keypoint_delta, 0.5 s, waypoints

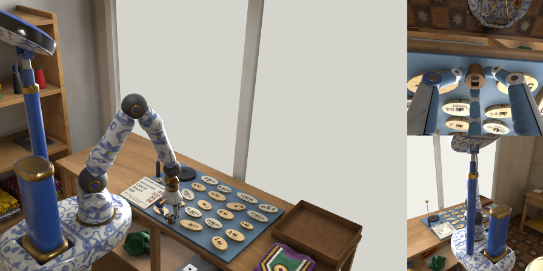R -93 1069 1395, 1 100 0, -42 0 91, 30, tips 0 -23 147, 20 12 147, -19 11 147. Base. Camera 1960, 2 43 90, 100 -4 0

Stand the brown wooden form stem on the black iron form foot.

R502460529491499513510499488t500503498i495496496m503499497 B500500500
